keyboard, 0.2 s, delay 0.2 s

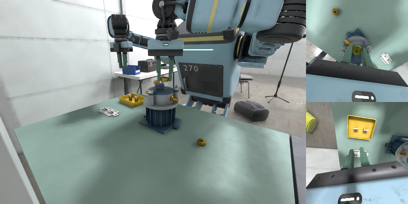R -165 90 780, 0 100 1, 92 0 -39, 18. L 40 97 491, 0 100 0, -100 0 9, 28. Base. Camera 311, 0 36 93, 100 1 0

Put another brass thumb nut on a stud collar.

L> a10 f9 w4 q3 l1 x6
